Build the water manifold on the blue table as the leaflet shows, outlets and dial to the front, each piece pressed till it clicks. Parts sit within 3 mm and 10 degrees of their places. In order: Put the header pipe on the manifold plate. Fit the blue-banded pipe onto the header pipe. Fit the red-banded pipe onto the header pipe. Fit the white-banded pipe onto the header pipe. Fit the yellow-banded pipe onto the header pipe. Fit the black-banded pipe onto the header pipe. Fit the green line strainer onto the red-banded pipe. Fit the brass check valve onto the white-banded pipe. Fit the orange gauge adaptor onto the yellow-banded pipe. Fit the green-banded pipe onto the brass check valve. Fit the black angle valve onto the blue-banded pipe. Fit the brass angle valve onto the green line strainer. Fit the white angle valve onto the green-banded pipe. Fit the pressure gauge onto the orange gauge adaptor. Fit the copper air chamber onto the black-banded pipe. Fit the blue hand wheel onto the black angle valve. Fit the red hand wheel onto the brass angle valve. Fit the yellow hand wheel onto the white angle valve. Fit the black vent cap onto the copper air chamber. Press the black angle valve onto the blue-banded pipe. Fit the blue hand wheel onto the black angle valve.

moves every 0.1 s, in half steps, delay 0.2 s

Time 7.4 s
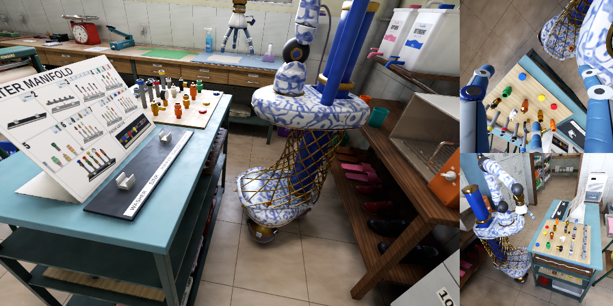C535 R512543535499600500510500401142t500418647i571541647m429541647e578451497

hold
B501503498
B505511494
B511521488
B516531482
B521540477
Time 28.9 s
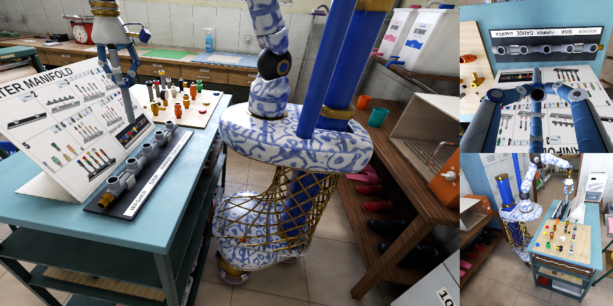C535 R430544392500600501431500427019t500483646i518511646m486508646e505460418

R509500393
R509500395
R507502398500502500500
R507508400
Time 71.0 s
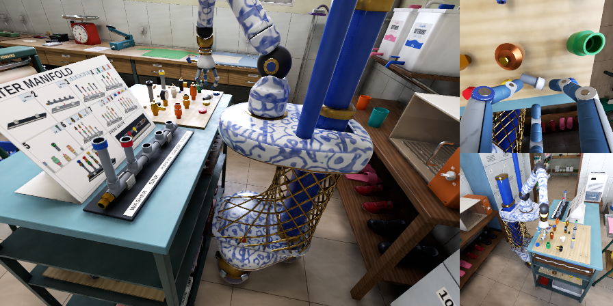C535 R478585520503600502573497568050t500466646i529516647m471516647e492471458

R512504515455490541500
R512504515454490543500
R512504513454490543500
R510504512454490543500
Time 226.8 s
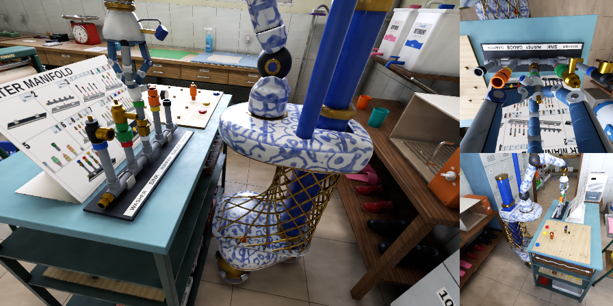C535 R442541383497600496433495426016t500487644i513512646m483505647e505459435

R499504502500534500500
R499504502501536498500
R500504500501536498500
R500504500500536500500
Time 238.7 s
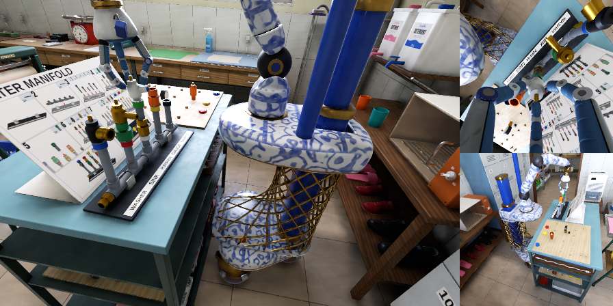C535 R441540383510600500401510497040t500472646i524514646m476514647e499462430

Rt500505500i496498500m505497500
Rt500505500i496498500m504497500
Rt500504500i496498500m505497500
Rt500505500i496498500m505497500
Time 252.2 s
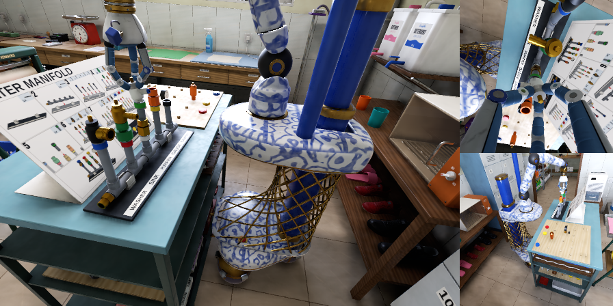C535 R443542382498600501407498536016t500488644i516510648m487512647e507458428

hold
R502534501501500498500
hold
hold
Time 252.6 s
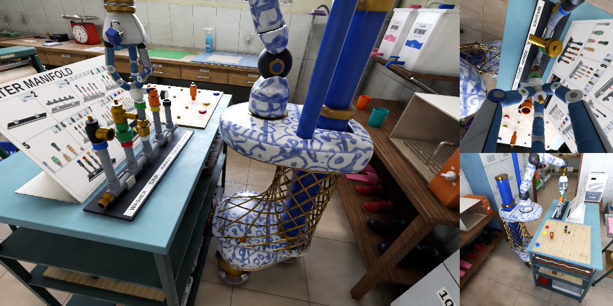C535 R443542382498600501407498536016t500488643i516510648m488513647e507458428

hold
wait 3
R499534504
hold
R499536504
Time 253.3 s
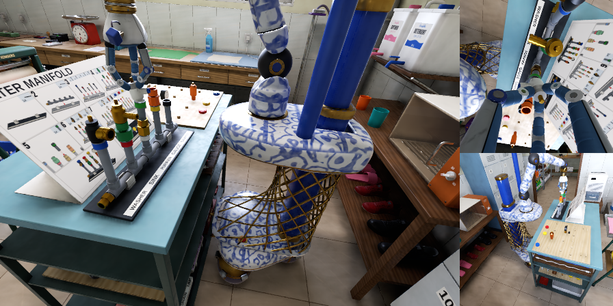C535 R444542382498600501407497536016t500488643i516510648m488513647e507458428

R499538504
R499540504
hold
R499540502
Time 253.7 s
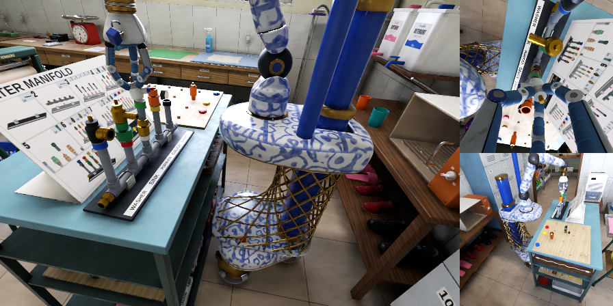C535 R443542382497600501407497536016t500489643i516511648m488513647e507458429

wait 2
R498540499
R499540497
R499542497
hold
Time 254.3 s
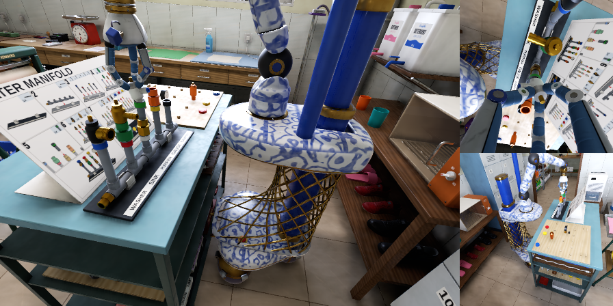C535 R443542382497600501407497536016t500489643i516511648m488514647e507458429

R500542500
R500544500
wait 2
R500532500t500529480i455473456m539470458
R500520500t500525485i459475464m535472466
R500510500t500523487i462477468m533474470
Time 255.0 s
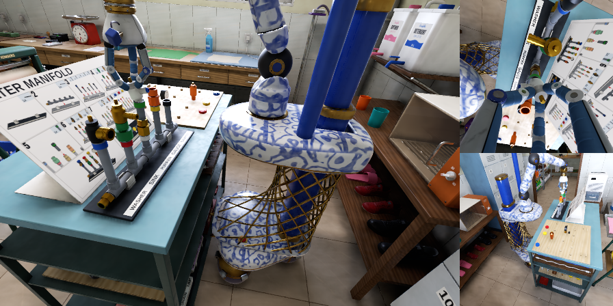C535 R443542382497600501407497536016t500489642i517511648m488514647e507458428

R499500502t500522488i464478471m531476473
R497494501t500521488i466480474m529477475
R498492499t500521488i467481476m528479477
R500492500t500521488i468482477m527480478
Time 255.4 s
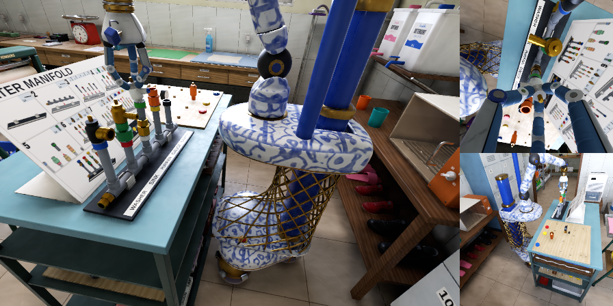C535 R443541382499600501407498536016t500488644i516509648m488512647e507459428

Rt500520488i469483478m527481479
R500498500m526482480
Ri470483479
Rt500520489m526482481
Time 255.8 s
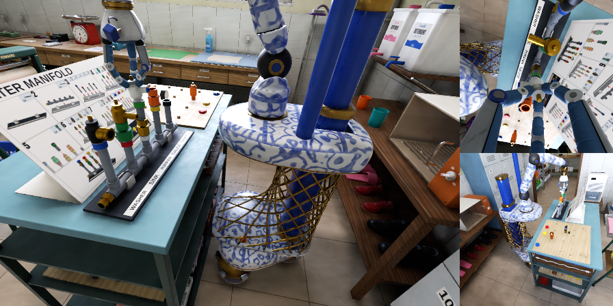C535 R443540382499600501407498536016t500487645i516509648m488511647e507458428

R500496500i471484480
R500492500m525482481
R500492500t500519489
R498492499
R498490499
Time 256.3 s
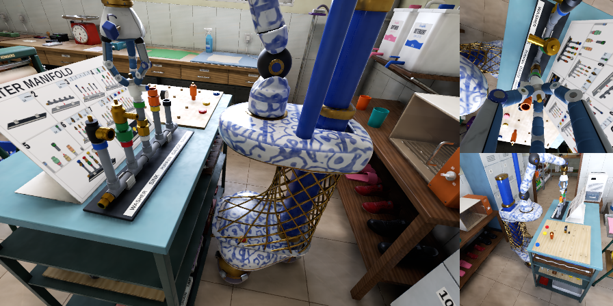C535 R443539382499600501407498536016t500487645i516509648m488511647e507458428

R500490500
R500488500
R500488500
R500490500
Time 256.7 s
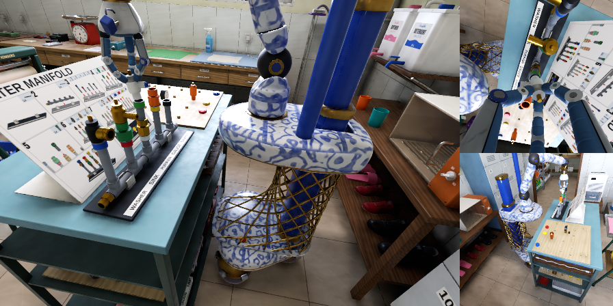C535 R443537382499600501407498536016t500487645i516509648m487511647e508458428

R500494500i472483481m526483482
hold
hold
R504502501500510506500
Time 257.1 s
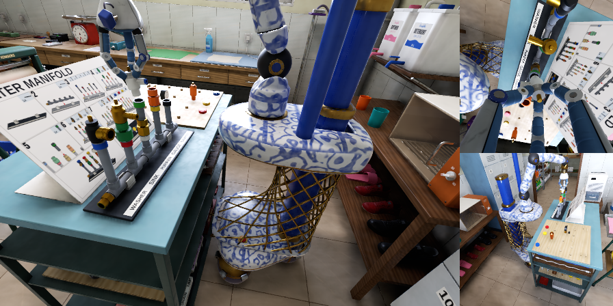C535 R443535382499600501407498536016t500487645i516509648m488511647e508458428

R508502503500520511500
R512502502502522513500
R510504502502520513500
R506508500500514511500t500520488
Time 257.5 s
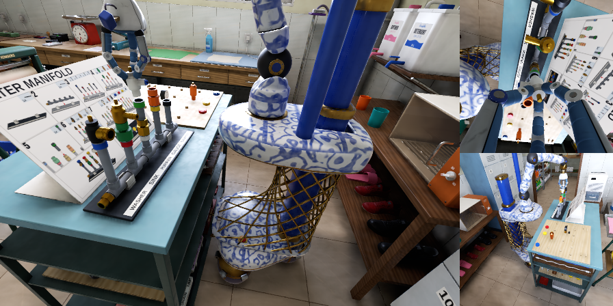C535 R443535382494600502411494544016t500487645i516509648m488512647e511457428

R504514501500508506500
R502516501
R500516500
R500514500
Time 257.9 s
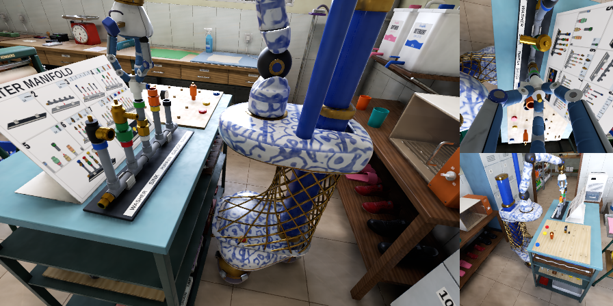C535 R444538382487599503416488552016t500487645i516509648m488512647e516455427

R500512500
R500510500
hold
hold
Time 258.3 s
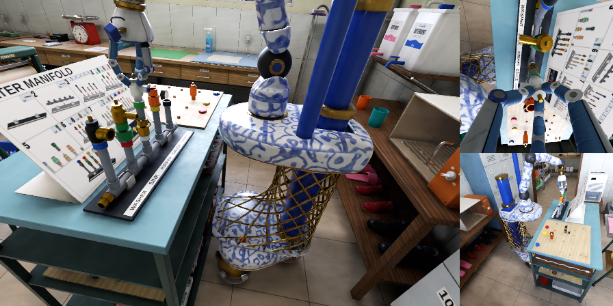C535 R444540382487599503416487552016t500488644i517509648m489513647e515455427

R499504502
R499498502
R499498502
hold
R499502502
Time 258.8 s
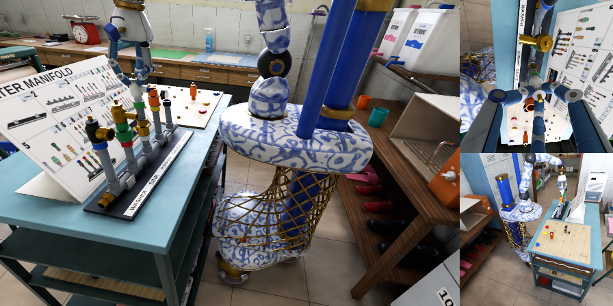C535 R444539382487599503416488552016t500488645i517509648m488512647e515455427

R499504502
R499506502
R500508500t500520488i470485481m524482482
hold
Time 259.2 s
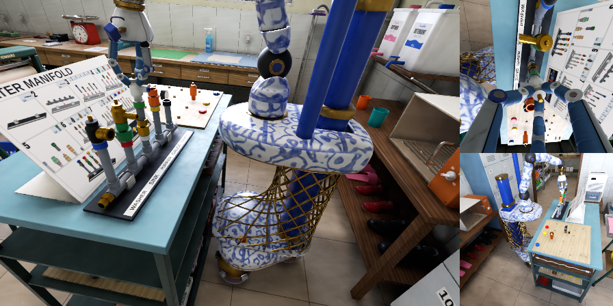C535 R444539383487599503416488552016t500488644i517509648m489512647e515455427

R499508502
hold
hold
R500502500t500519489i471485482m523482483
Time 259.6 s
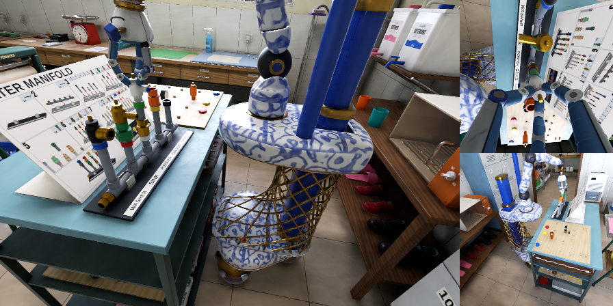C535 R444540383487599502416488552016t500488644i517509648m489513647e515455427

R500498500502502501500t500518490i473486484m521483485
R503498499505502504500t500517491i474487485m520484486
R505498498506500507500t500516491i475487486m519485487
R503498497504500506500i476488486m519486487
R503500499503500503500i477488487
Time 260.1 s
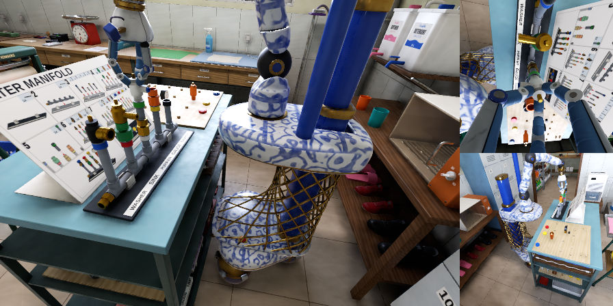C535 R444539383486599504416486553016t500488645i517509648m488512647e516455427

R502502501m518487488
R500504500t500515491
R500508500i478488487
hold
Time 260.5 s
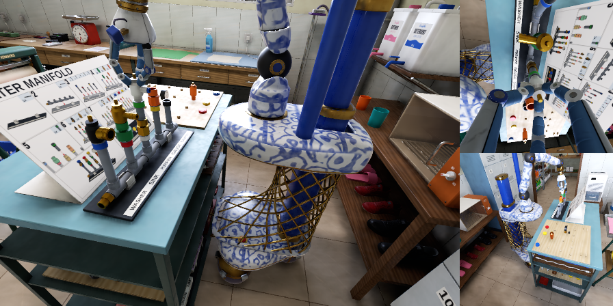C535 R445539382483598506417482552016t500488645i517509648m488512647e517455427

R500508500m517486488
hold
hold
R500508500t500517491i474486485m520484486
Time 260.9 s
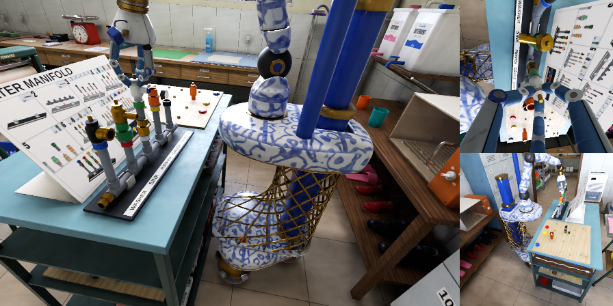C535 R445540382483598506417482552016t500488644i517510648m488513647e517455427

R500510500t500519489i471484482m523482483
R500512500t500520488i470484481m524482482
R498514499
hold
R500506500500500500500
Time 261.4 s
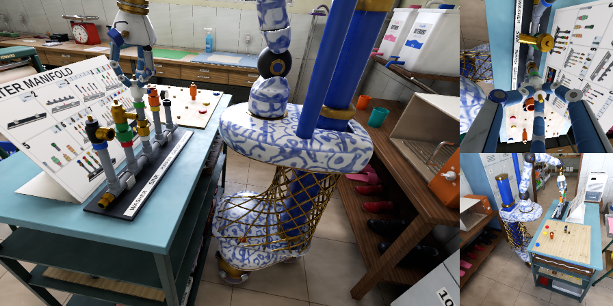C535 R445541382483598506417482552016t500488644i517510648m489513647e516455427

hold
hold
R499510502
R499514502
R500516500
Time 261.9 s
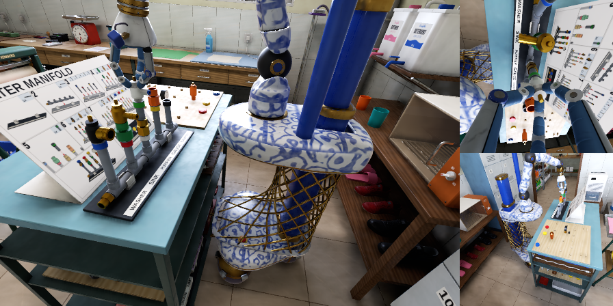C535 R445541382483598507417482552016t500488644i517510648m489513647e516455426

R500518500
hold
Rt500516491i469481478m524479480
hold
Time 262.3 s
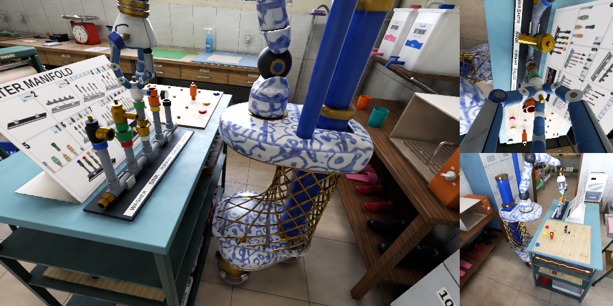C535 R445542382482598506417482552016t500489643i517511648m489514647e516455426

hold
R499510502t500514493i471483481m522480483
R499504502t500513494i472484482m521481484
R500500500t500513494i474485483m520482485
R500498500i474486484m519483486
Rt500513493i475487485m519484486
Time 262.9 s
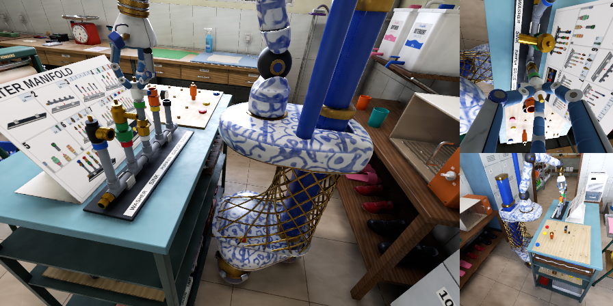C535 R445541382483598506416482552016t500488644i517510648m488513647e516455427

Ri476487485
Rt500513493i476487486m518485487
hold
Rt500510495i482490490m514489491
Rt500503498i494497497m505496497
Rt500499500i501500500m499500500
Rt500499500i501501500m499501500
Rt500498500i501501500m498501500
Rt500497500i501501499m498501499
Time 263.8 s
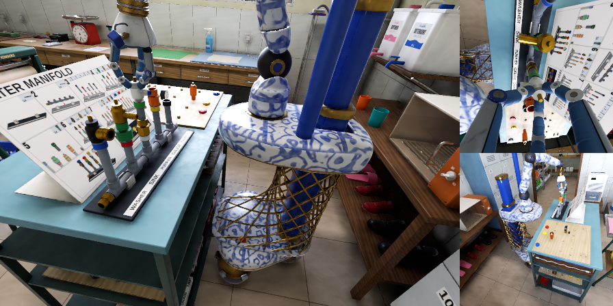C535 R445541382483598506416482552019t500486645i519510649m487513647e516455426

Rt500493501i504502499m494502500
Rt500485502i507505499m489503500
Rt500486502i507504499m489502500
Rt500492501i504503499
Rt500495500m497500499
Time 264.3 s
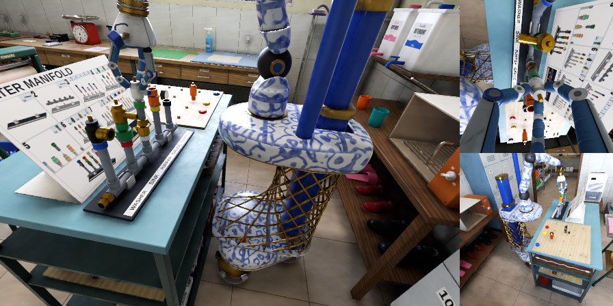C535 R445541382483598507417482552031t500478646i523512648m481515647e516455426

Rt500499500m499499500
hold
hold
hold
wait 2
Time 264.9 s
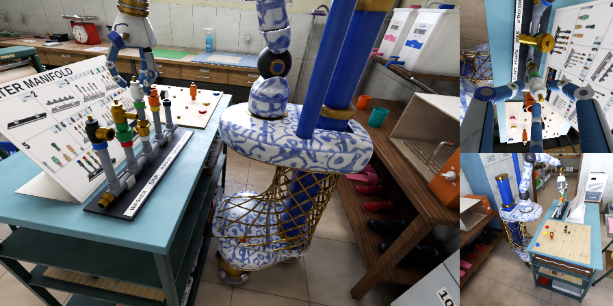C535 R445541382483598507417482552044t500470646i526515647m474515647e516455426

R497496501498500495500
R496490501496498488500
R493488502495488485500
R493488502495474485500
R495490502497454486500
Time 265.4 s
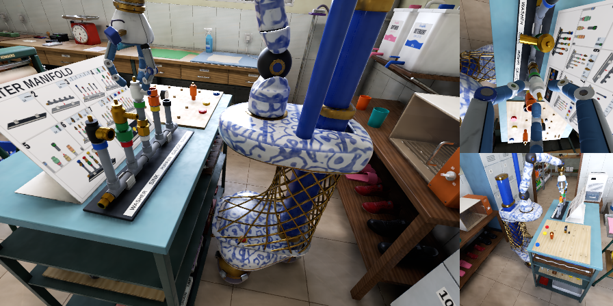C535 R444540382488599504415488551044t500470646i526515647m474515647e514456427

R495490502498438487500e471510515
R497494501500426489500
R497496501500418494500
R498498499501418498500
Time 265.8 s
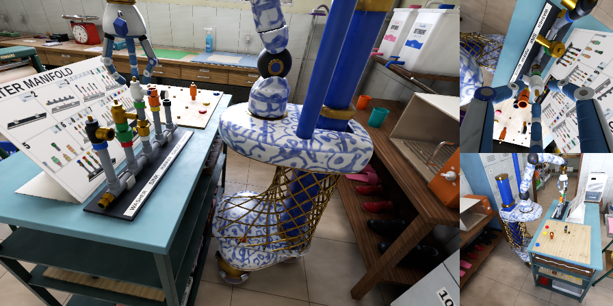C535 R444538382498600500401498515044t500470646i526515647m474515647e510457429

R500498500501420498500
R500500500501426498500
R500500500498432499500
R500500500498446499500
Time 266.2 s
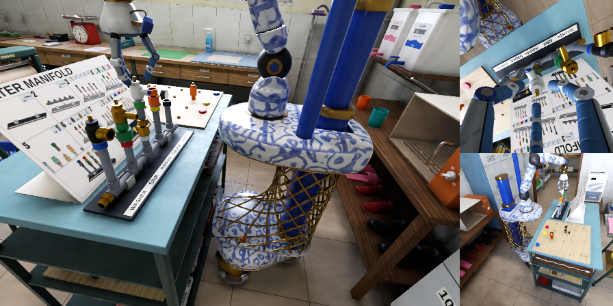C535 R443537382500600500410500456044t500470646i526515647m474515647e506459431

R500500500500460500500
R500500500500478500500
hold
hold
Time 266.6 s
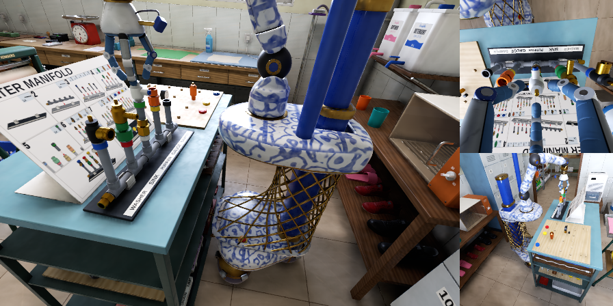C535 R443537382500600500432500426044t500470646i526515647m474515647e505459433

hold
R500518500
R500538500
R500548500502498501500e483508506
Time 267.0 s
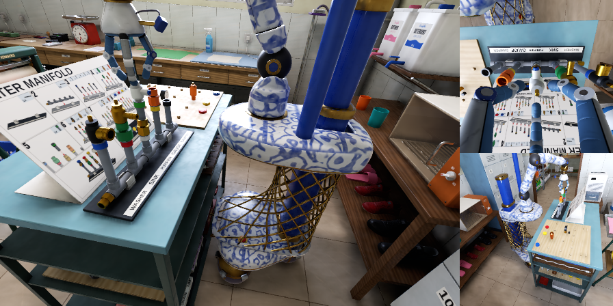C535 R443538382500600500433500426044t500470646i526515647m474515647e505459433

R500548500
R500548500499500502500
R500546500
R500542500
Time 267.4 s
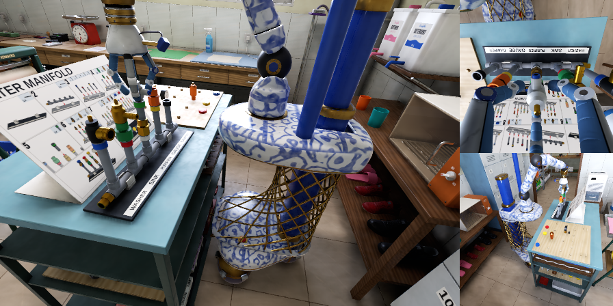C535 R443548382500600501433500425044t500470646i526515647m474515647e501461434

R500534500
R500518500
hold
R502500501
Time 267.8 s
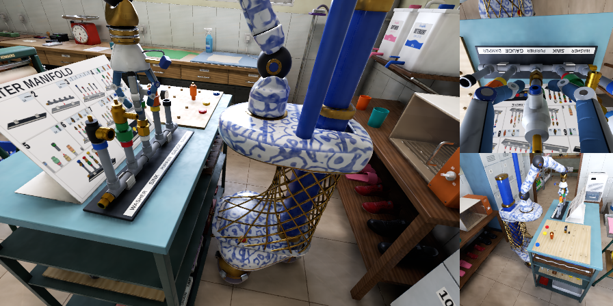C535 R443557382500600500433500426044t500470646i526515647m474515647e498462434

hold
Rt500503500i497499500m503498500
R500500500t500508500i493496500m508495500
R500502500t500504500i497498500m502499500
R500504500t500504499i494496498m506496498
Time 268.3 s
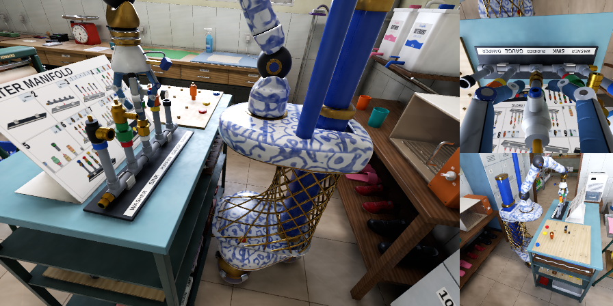C535 R443557382499600500433500426043t500471646i526515647m475515647e498463434

R500504500t500502500i498499500m503499500
R500504500t500504500i496498500m504498500
R500504500t500504501
R499506502t500500501i499500500m501499500
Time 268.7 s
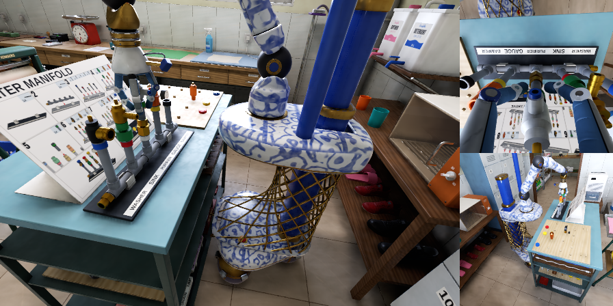C535 R443558382499600500433500426029t500477646i520511646m481511646e498463434

Rt500503499i495497498m506497498
R500504500t500502500i499499500m501499500
R500504500t500503499i498499499m502499499
R500504500t500505498i495497498m505497497
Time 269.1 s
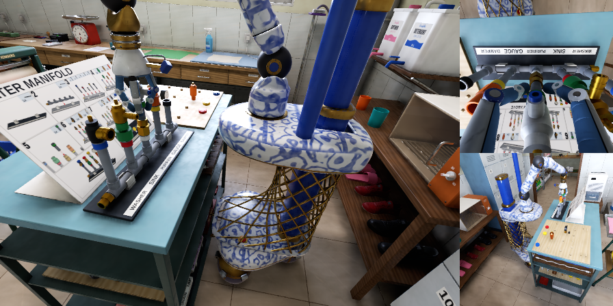C535 R443559382499600500433500426023t500479647i517510646m484509646e497463434

R500504500t500499500i500500501m499501501
R500504500t500499501
R500506500t500498501i502501502m497502502
R500506500m499501501
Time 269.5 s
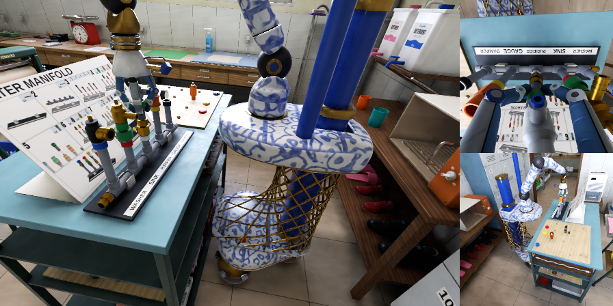C535 R443560382499600500433500426018t500483646i515509645m486508645e497463433

R502504501
R502504501
R500506500t500501500
hold
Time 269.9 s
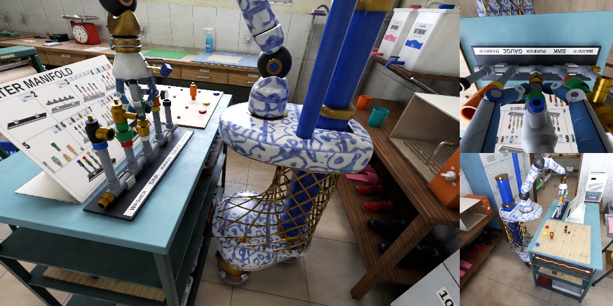C535 R443561382499600500433500426022t500481647i517510647m483510647e497464433

R500498500
Rm500499499
hold
hold
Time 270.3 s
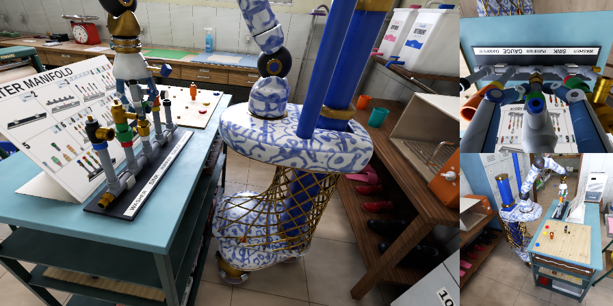C535 R443561382500600500433500426022t500481647i517510647m483510647e497464433

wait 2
R500504500t500501499i499499499m501500500
R500506500
R497506501t500501499
R496506501
R496506501
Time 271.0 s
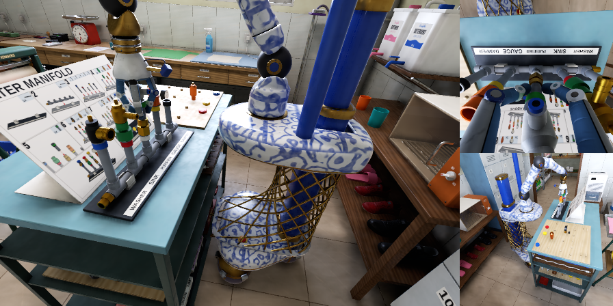C535 R443561382500600500433500426021t500481646i516509646m484509646e496464433

R496508501t500502500
R497510501
R498514499t500502499i497499499m503498499
R500518500t500505498i492496497m507496497
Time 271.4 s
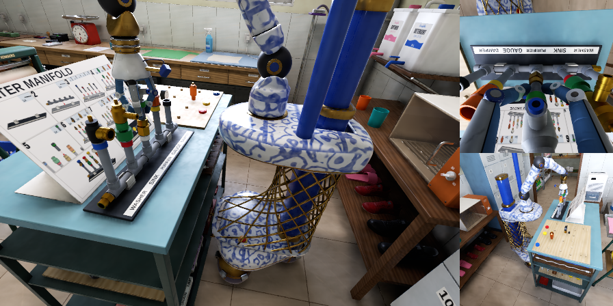C535 R442561383499600500433500426020t500481646i516509646m484509646e496464433

R500520500t500506497i490495496m509495496
Rm506497497
Rt500505498i492496497m503498499
Rt500503499i494497498m501499500
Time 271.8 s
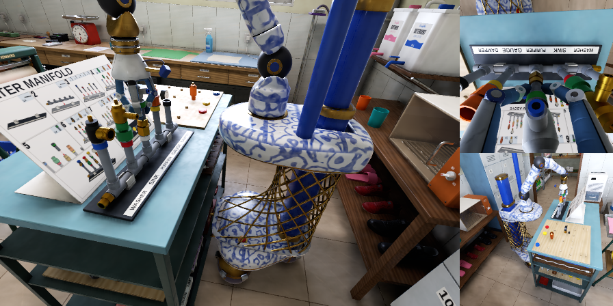C535 R442561382500600500433499426015t500482646i516508646m489506644e495464433

Ri495498498m501500500
R499520502t500502499i496499498m499501500
R499522502t500501500i497499499m498501501
R499526502
R500528500t500502499i495498498m499500500
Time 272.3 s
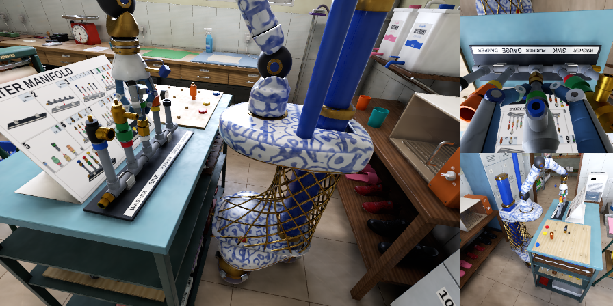C535 R442561382500600499433499426016t500482646i516509646m489507645e495464434

R500530500t500502499i496498499
Ri496499499
Rt500503499i495498498m501500500
Rt500504498i493497497m503499499
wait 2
R499532502t500504499
R499534502t500505499i492496497m502498499
